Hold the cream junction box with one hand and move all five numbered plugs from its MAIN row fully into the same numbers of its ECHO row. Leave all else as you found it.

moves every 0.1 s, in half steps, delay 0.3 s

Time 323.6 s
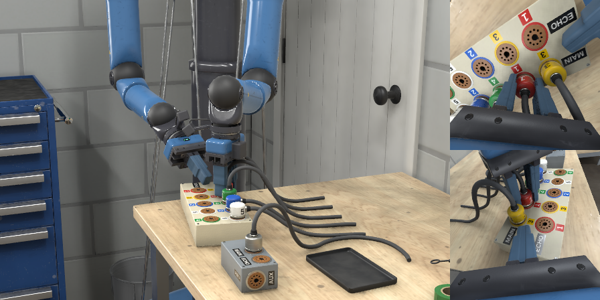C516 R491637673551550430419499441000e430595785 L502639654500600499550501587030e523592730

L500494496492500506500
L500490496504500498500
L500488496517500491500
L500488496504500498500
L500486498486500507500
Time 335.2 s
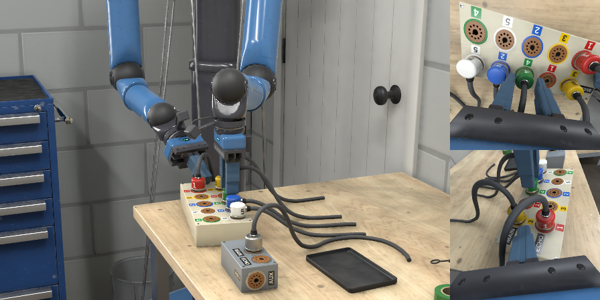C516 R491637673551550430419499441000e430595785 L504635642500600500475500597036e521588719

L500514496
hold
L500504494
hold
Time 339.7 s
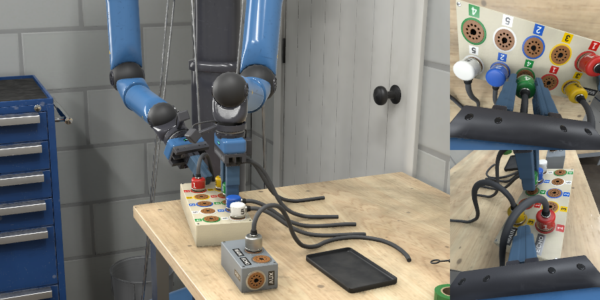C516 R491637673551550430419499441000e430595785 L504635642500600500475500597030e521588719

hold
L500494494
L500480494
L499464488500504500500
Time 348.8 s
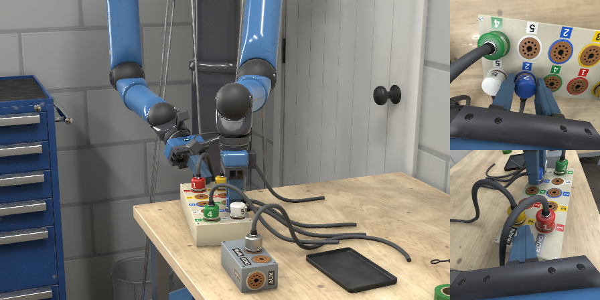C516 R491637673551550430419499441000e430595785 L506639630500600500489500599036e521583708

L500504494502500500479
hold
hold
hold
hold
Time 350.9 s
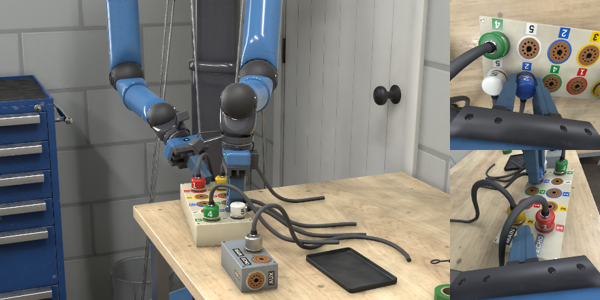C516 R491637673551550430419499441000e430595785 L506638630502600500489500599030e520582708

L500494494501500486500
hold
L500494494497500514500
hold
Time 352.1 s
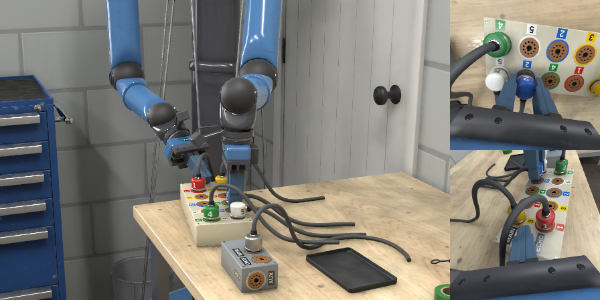C516 R491637673551550430419499441000e430595785 L507636630502600499488501599030e520582708

L502504496
hold
hold
hold
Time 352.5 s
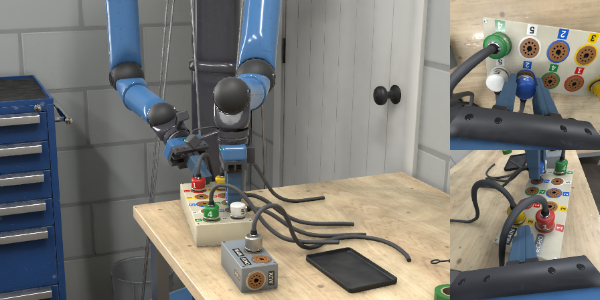C516 R491637673551550430419499441000e430595785 L506635630500600500488500599030e521582708

L498498496
L496492496502498500500
L486488503502490500500
L471486512500480500500
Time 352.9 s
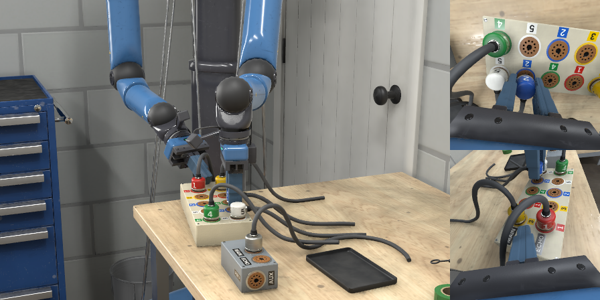C516 R491637673551550430419499441000e430595785 L506635630500600500488500599030e521582708

L457492520500464500500
L449500525502454500500
L449506525502456500500
L457508520500464500500
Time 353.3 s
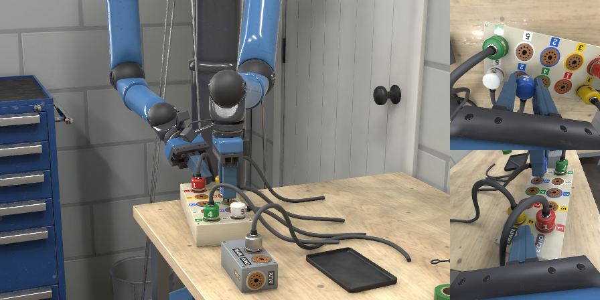C516 R491637673551550430419499441000e430595785 L500632634500600499473501596030e519583710

L471512510502478500500
L486516503502490500500
L494512498
hold
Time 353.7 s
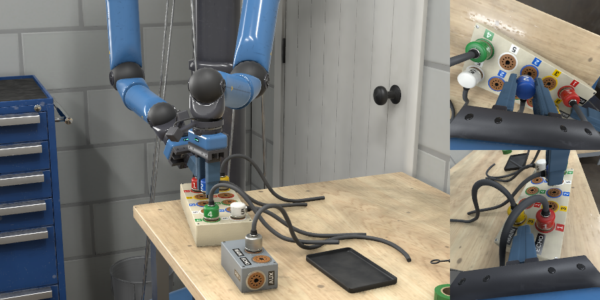C516 R491637673551550430419499441000e430595785 L491633639500600500448500586030e516585714

hold
L500508494
L500512494
L500514494
L500516494
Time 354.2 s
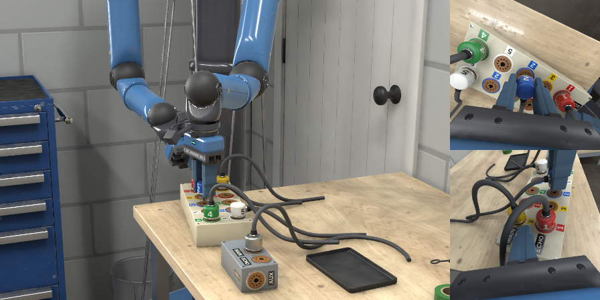C516 R491637673551550430419499441000e430595785 L490634640500600500447500585030e516585714

L500520494
L500520494
L500516494
hold
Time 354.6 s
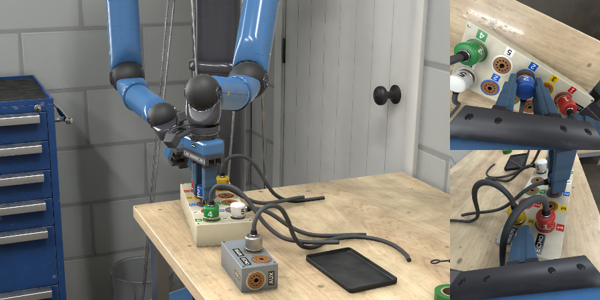C516 R491637673551550430419499441000e430595785 L490637640500600500447500585030e516585714

hold
L500524494
L502532496
L502536496500498502500
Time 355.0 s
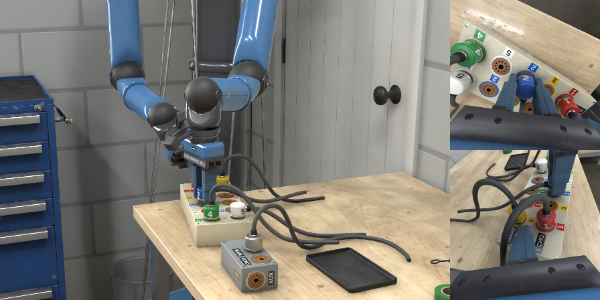C516 R491637673551550430419499441000e430595785 L490637640501600500447501585030e516585714

L502542496
L502546498
L502546498
L502542498
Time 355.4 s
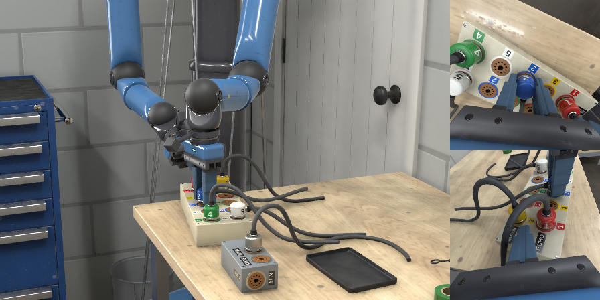C516 R491637674551550430419499441000e430595785 L490638640500600499447501585030e516585714

L502540498
L502530496
L502518496
R496554504 L500508494
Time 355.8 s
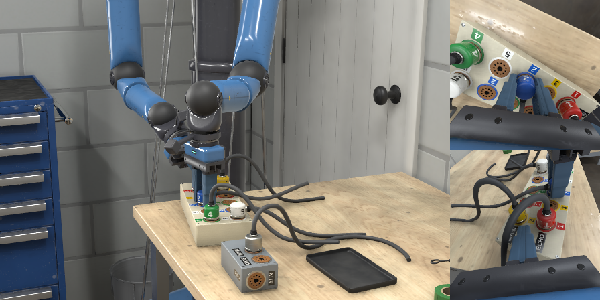C516 R491637674551550430419499441000e430595785 L490639640500600499447501585030e516585714

L500500494
L500498494
R495554510
hold
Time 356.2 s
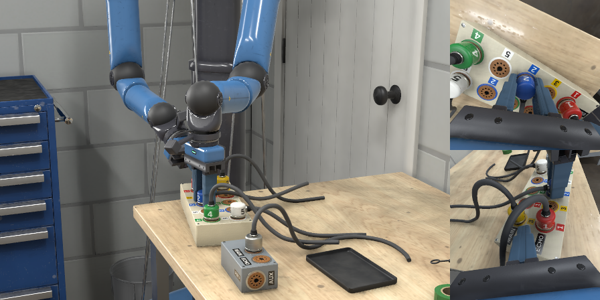C516 R491637673551550430419499441000e430595785 L490639640500600499447500585030e516585715

hold
L500504496500500500500
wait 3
L500504496502500500510
L500504496502500500506
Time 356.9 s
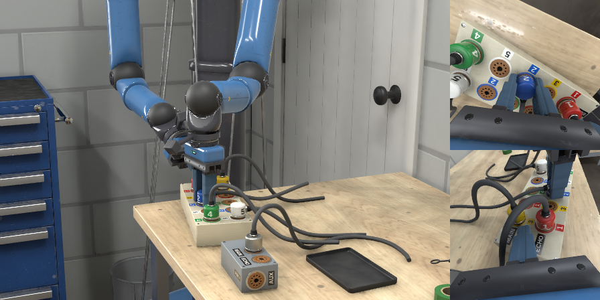C516 R491637673551550430419499441000e430595785 L490639640500600499447501585030e516585715

hold
hold
L500502494
L500480494
L502452492
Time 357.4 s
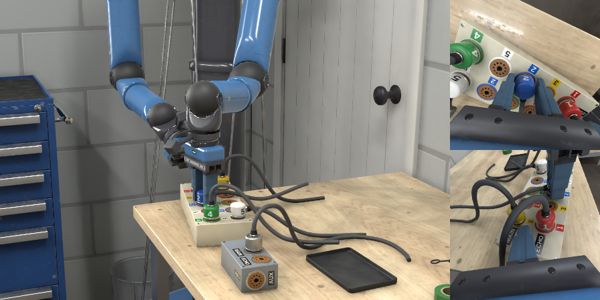C516 R491637673551550430419499441000e430595785 L490639640500600500447500585036e516585715

L517446475
L535458452
L552478435502502500500
L560496425502504500500
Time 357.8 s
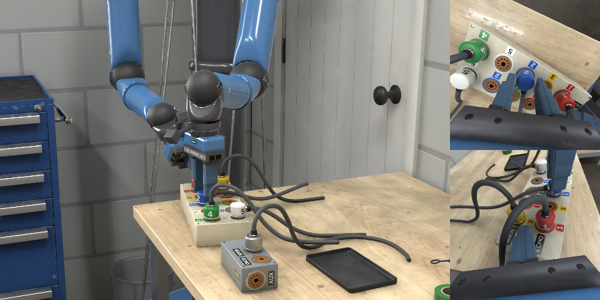C516 R491637673551550430419499441000e430595785 L492630638500600499447500585036e516584713

L558506427
L552510435500502500500
L534518456
L515528477
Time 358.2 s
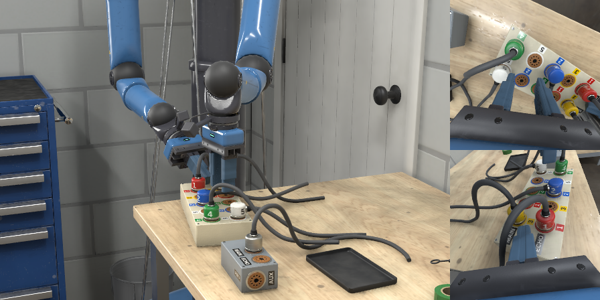C516 R491637673551550430419499441000e430595785 L504627624499600500449499586036e519578701

L505524488
hold
hold
L500514496
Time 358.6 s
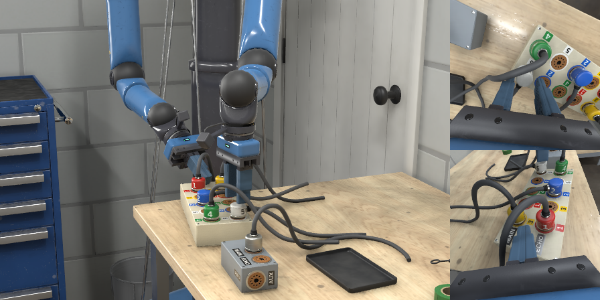C516 R491637673551550430419499441000e430595785 L509631619499600500449500586036e520574697

L500526496
L500536496
L500538494
L500532494
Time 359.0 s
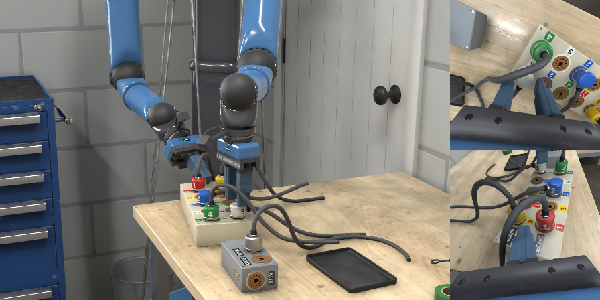C516 R491637673551550430419499441000e430595785 L509633619500600500449500586036e520575697

L500522494
hold
hold
L500506496
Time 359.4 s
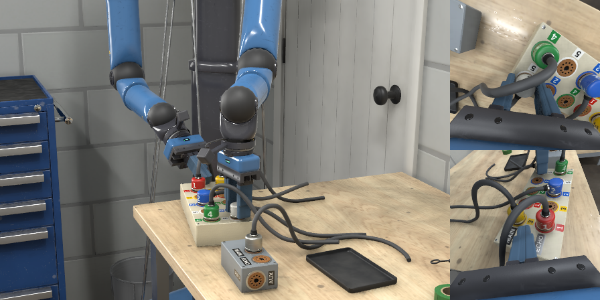C516 R491637673551550430419499441000e430595785 L509639619500600500449500586036e520574697

hold
hold
hold
L500504494500502500479
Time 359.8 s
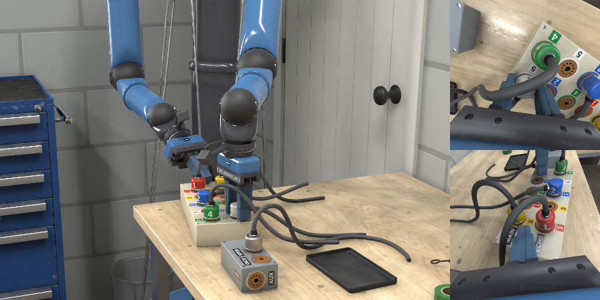C516 R491637673551550430419499441000e430595785 L509639619500600500449500586036e520575697

hold
hold
hold
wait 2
L500504494498498504500
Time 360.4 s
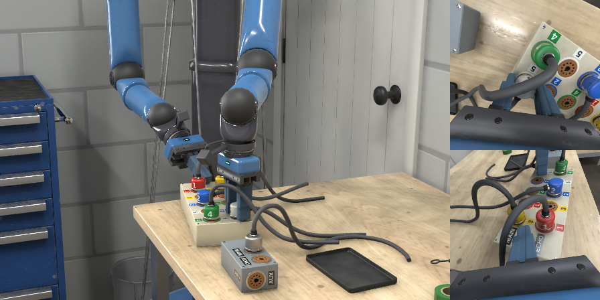C516 R491637673551550430419499441000e430595785 L509639619500600499450500587031e520575697

L500502494493498514500
L500500494498500506500
L498500494513500481500
L498498494511500483500
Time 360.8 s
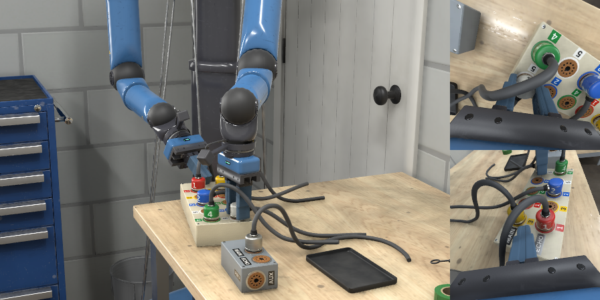C516 R491637673551550430419499441000e430595785 L509639619497600498450500586030e522576699

L500498494493500514500
L502498496491500516500
L500498494507500486500
R497554512
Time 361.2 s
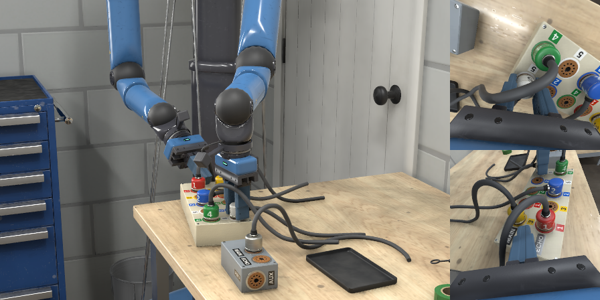C516 R491637672551550430419499441000e430595785 L508639619502600501450500586030e521575697

L500498496493500514500
R495554510 L502498496491500518500
L500498494507500486500
L500496494509500482500
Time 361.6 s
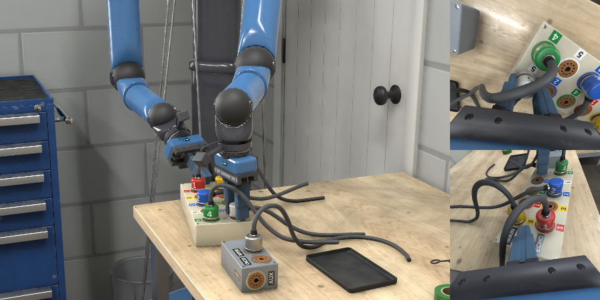C516 R491637673551550430419499441000e430595785 L508639619502600501450500586030e521575698

R495552510 L500498496493500514500
L502498496491500518500
L500496494507500486500
R497552512 L500496494511500485500
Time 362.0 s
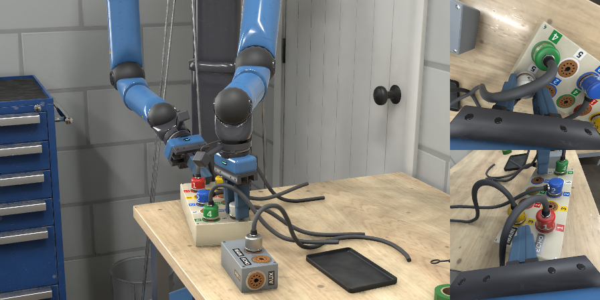C516 R491637673551550430419499441000e430595785 L508639619502600501450500586030e521575698

L500496496493500514500
R495552510 L502496496
L500496494507500486500
R497552512 L500496494511500483500
